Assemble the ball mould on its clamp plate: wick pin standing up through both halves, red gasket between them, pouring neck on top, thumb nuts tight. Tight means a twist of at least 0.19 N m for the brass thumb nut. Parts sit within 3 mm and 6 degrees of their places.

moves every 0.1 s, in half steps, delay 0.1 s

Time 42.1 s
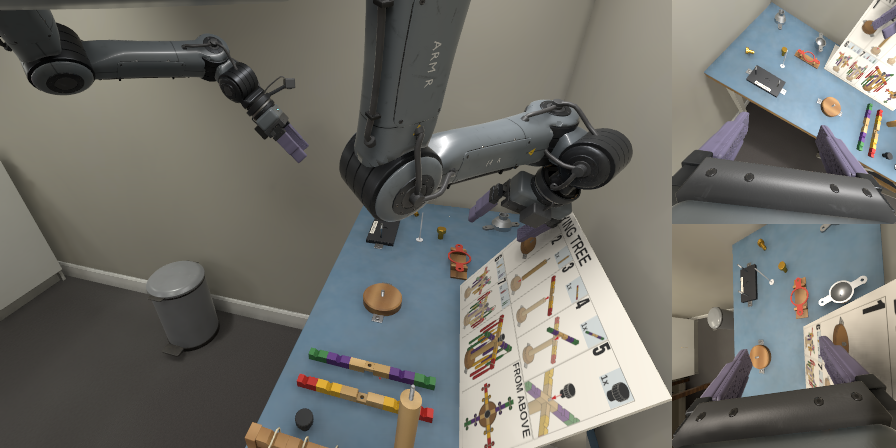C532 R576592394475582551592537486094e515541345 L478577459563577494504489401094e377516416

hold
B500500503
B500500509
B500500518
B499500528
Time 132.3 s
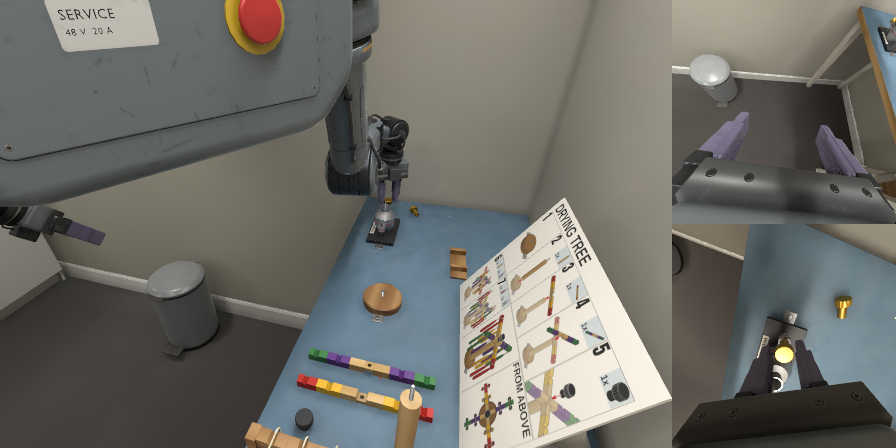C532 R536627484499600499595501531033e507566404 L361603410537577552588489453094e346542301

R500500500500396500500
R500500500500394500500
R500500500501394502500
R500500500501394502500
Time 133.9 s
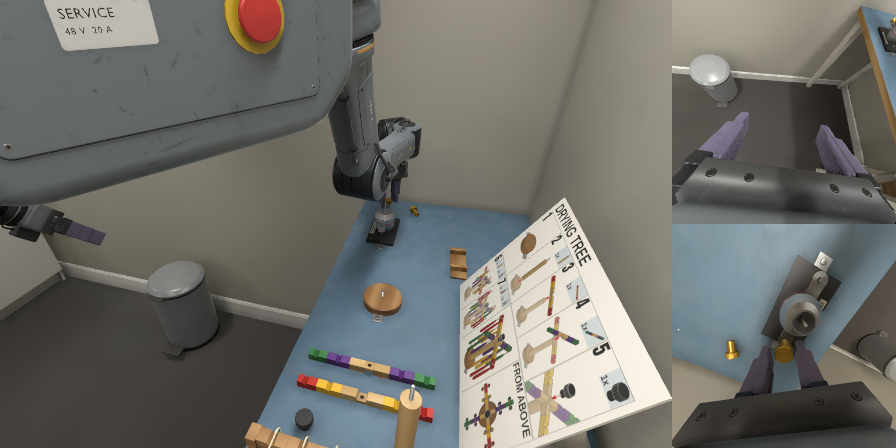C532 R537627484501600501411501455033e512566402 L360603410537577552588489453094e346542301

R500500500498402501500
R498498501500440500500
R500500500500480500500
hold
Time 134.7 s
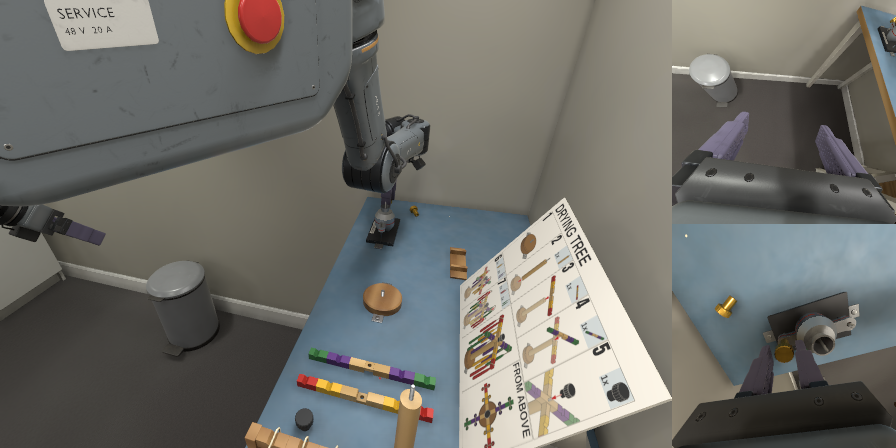C532 R537627484500600501459501409031e516564406 L361603410537577552588489453094e346542301

hold
hold
R500500500500508500495
R500500500500546500500
R500500500500586500500
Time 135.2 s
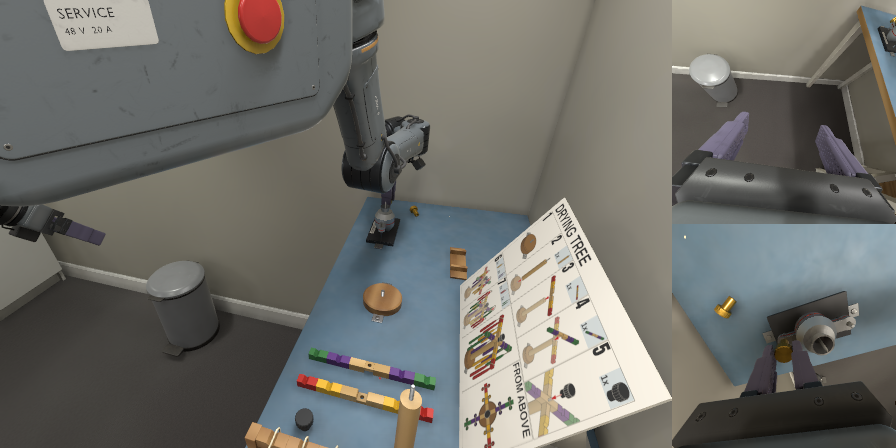C532 R537627484500600501457501410025e515564406 L361603410537577552588489453094e346542301

R500500500500604500500
R500500500501608502500
R500500500501610502500
R500500500500610500500
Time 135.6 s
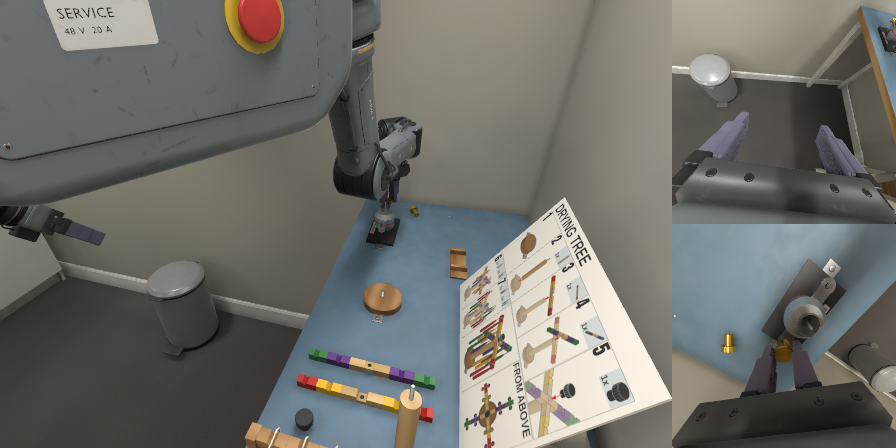C532 R537627484501600501408501462025e511566402 L360603410537577552588489453094e346542301

R500500500500608500500
R500500500500608500500
R500500500500608500500
R500500500500608500500
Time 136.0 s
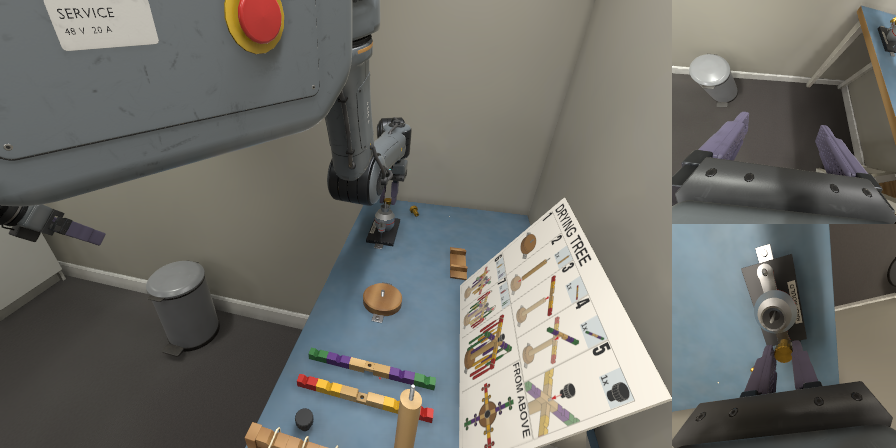C532 R537627484501600500410501543025e508567399 L361603410537577552588489453094e346542301

R500500500501608502500
R500500500501606502500
R500500500500606500500
R500500500500608500500
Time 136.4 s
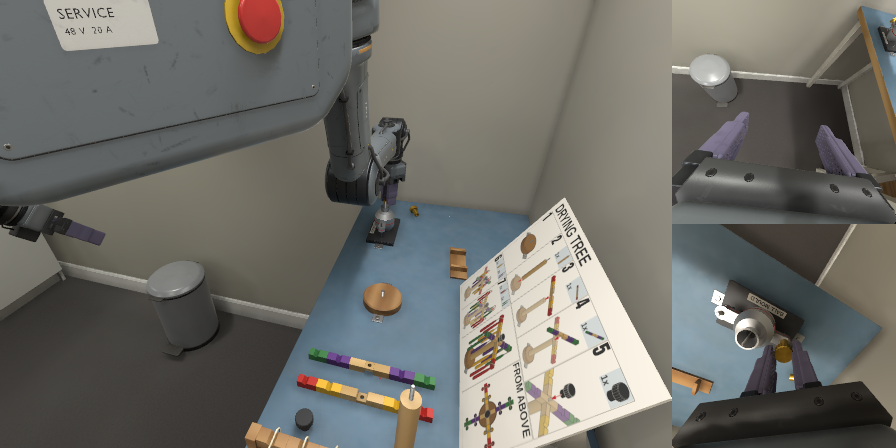C532 R537627484500600499471501596025e507567399 L360603410537577552588489453094e346542301

R500500500500608500500
R500500500500608500500
R500500500500608500500
R500500500500608500500
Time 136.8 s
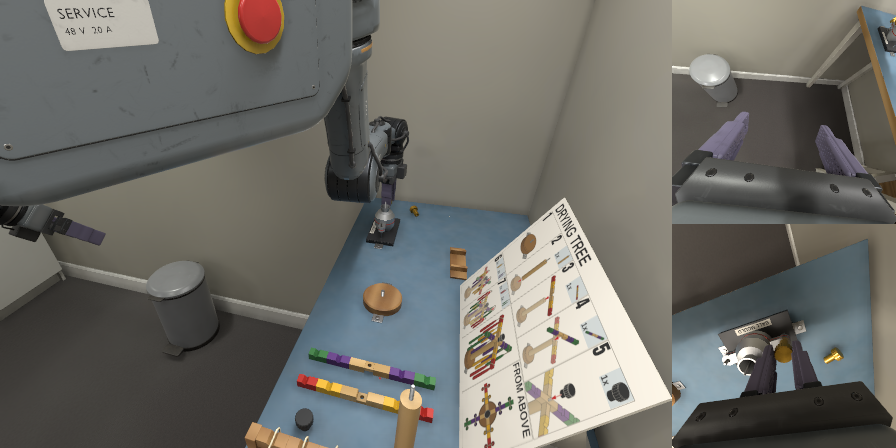C532 R537627484500600499552501586025e507567401 L361603410537577552588489453094e346542301

R500500500500608500500e496496511
R500500500500608500500
R500500500500608500500
R500500500500606500500
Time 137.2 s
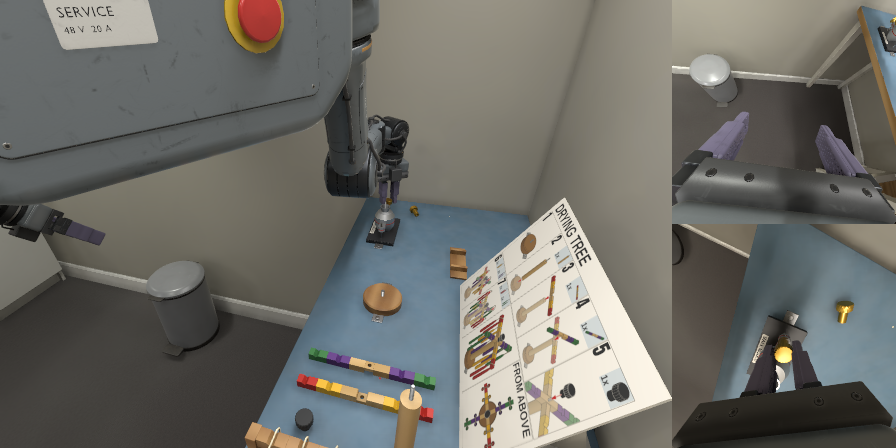C532 R537627484499600499598501519025e506566404 L360603410537577552588489453094e346542301

R500500500500606500500
R500500500501608502500
R500500500501608502500
R500500500500608500500e476486537
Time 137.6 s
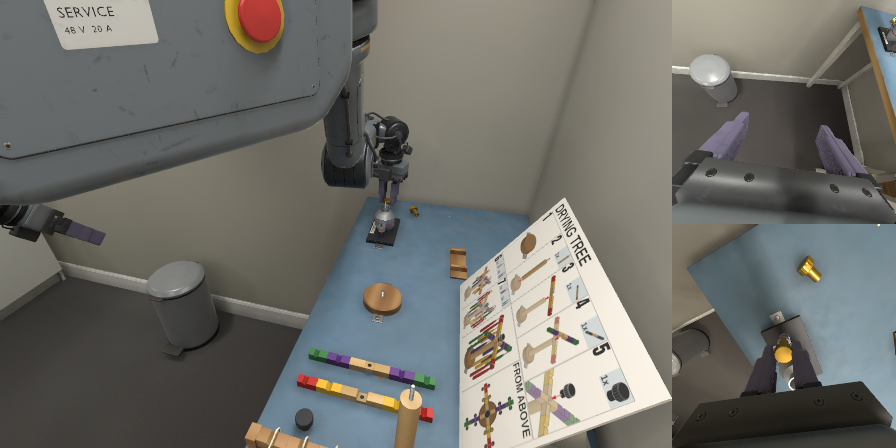C532 R537627484499600500580501441025e504563411 L361603410537577552588489453094e346542301

R501500502500608500500
R500500500500600500500
R500500500500560500500
R500500500500520500500
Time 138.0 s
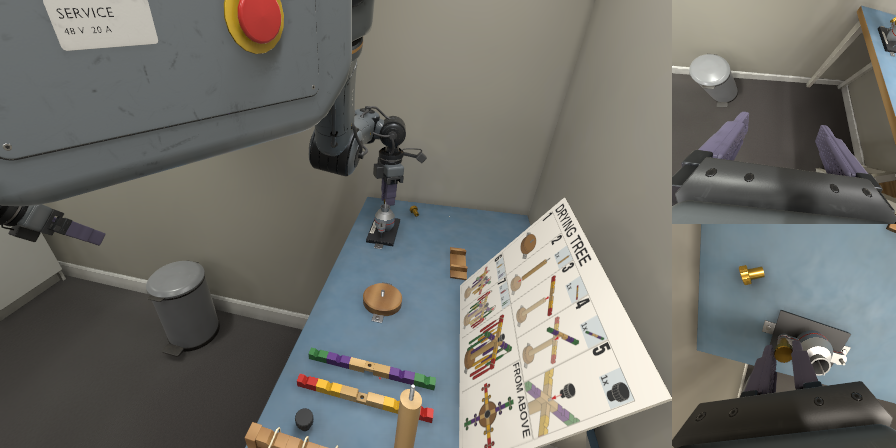C532 R537627484500600501512501401025e498559420 L360603410537577552588489453094e346542301

hold
hold
R500500500500500500510
R500500500500500500508
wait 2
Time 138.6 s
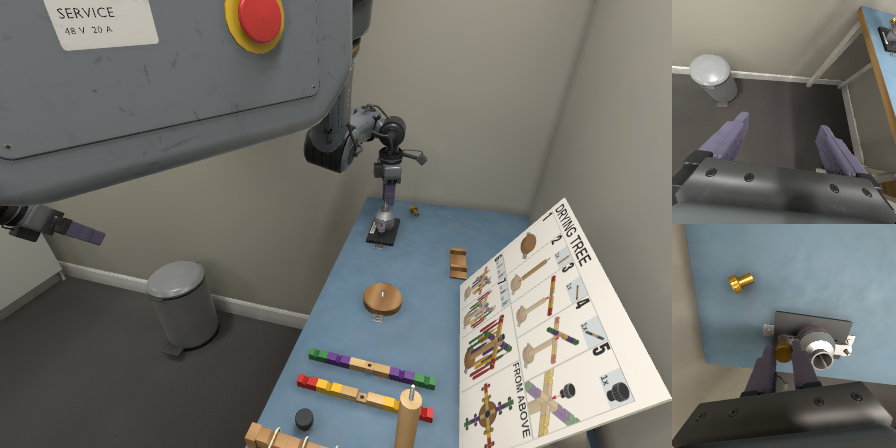C532 R537627484500600501503501400025e497558421 L361603410537577552588489453094e346542301

hold
hold
R500500500500474500500e514508485
R500500500500430500500
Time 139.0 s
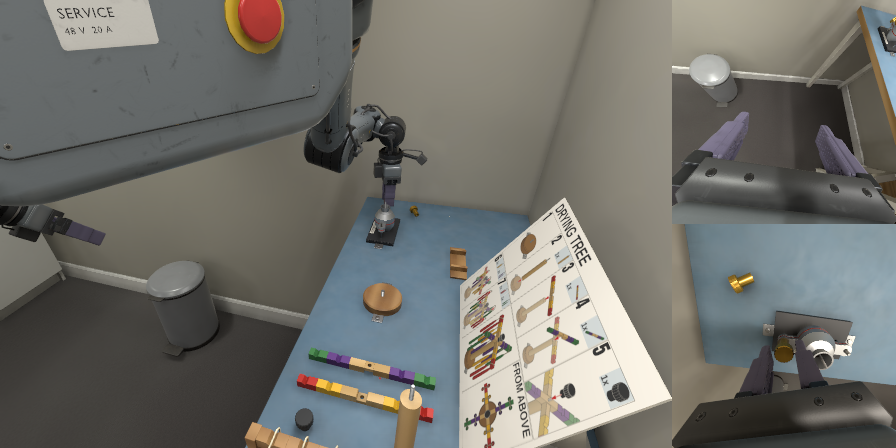C532 R536627484500600501503501400033e497558421 L361603410537577552588489453094e346542301

R502500499500402500500
R500500500501394502500e531522457
R500500500501392502500
R500502497500394500500
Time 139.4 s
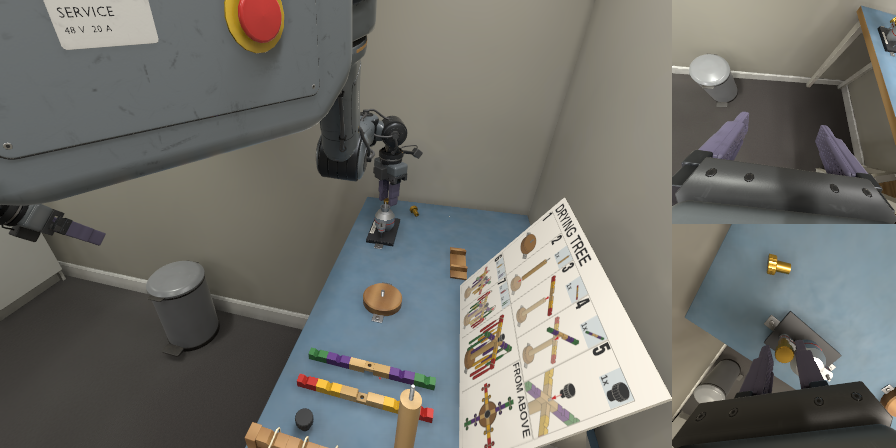C532 R537627485499600500564501423033e503562413 L361603410537577552588489453094e346542301

R500500500500394500500
R500500500501394502500
R500500500501394502500
R500500500501394502500
